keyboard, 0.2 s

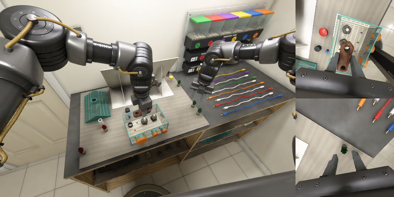R 288 547 484, 0 100 0, 90 0 -44, 41. L -26 489 351, -1 100 0, 40 0 -91, 33. Base. Head -9 49. Camera 1463, 0 75 66, 100 0 0

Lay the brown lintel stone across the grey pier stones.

L> d21 f9 w15 e3 x33
